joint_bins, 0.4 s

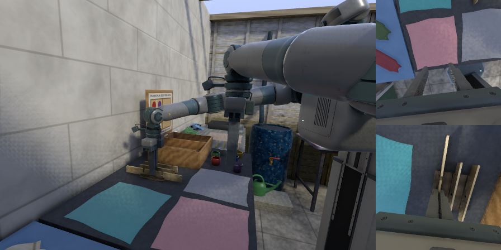R joints 79 8 -89 50 -98 82 -122, 763 -67 31, 0 0 -100, -27 -96 0, 4. L joints 91 49 -80 126 -83 98 -118, 481 222 228, 0 0 -100, -27 -96 0, 59. Torso joints 710. Base. Camera 598 725 409, 2 -98 -19, -100 -3 4

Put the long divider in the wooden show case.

141 144 132 159 134 141 142 0 128 128 128 128 128 128 128 118 128 128 128 128
